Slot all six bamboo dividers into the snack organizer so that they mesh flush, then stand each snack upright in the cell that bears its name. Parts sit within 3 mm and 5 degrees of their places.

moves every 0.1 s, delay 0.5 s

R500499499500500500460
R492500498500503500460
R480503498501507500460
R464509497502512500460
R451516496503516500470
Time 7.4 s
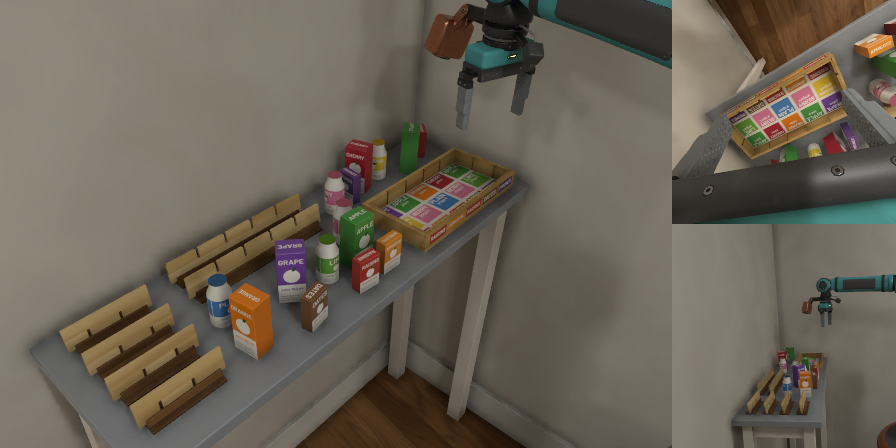C536 R563610479500600500413500451110

R442522494503519500500
R439525494503520500500
R438525494502521501500
R439524494503521501500
R439524494503521501500
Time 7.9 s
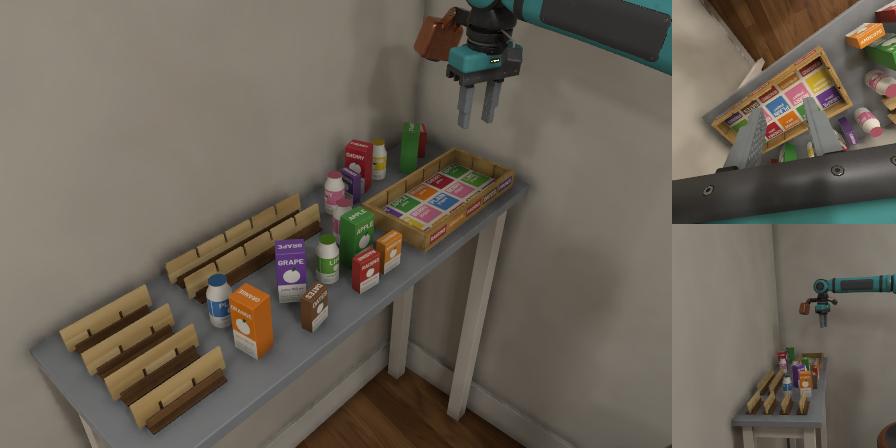C536 R552613479500600502408501462030

R439524494503520501500
R439525495503520502500
R439524495503520502500
R440524495503521502500
R440524494503520502500
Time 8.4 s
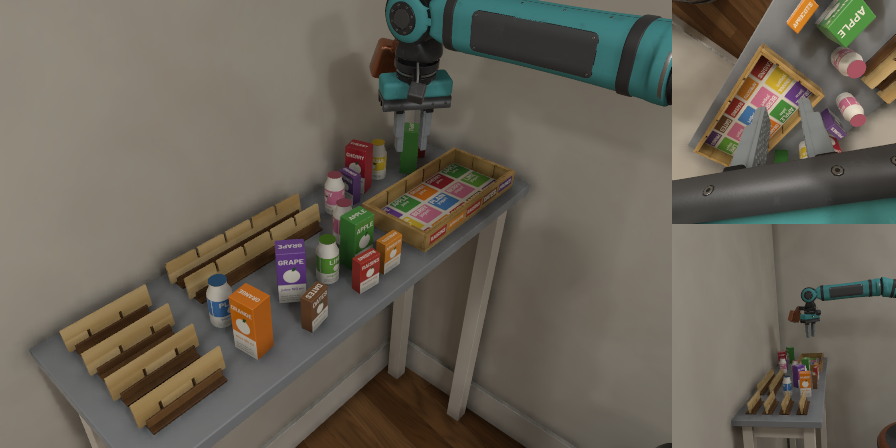C536 R524625476502600506400502493030

R440524494503520503500
R440524494503520503500
R440524495503521503500
R439525495503520502500
R440524495503520503500
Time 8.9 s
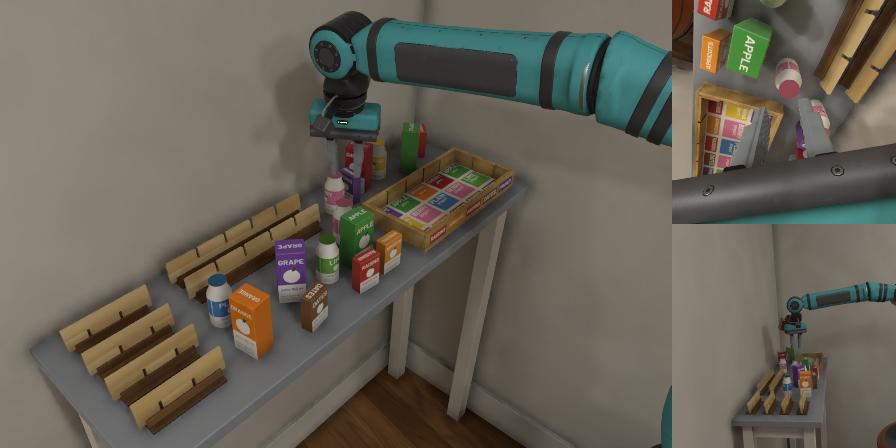C536 R497636474502599510403500525030

R442523495503519503500
R451521496503517503500
R464519497502512502500
R479513498501507502500
hold
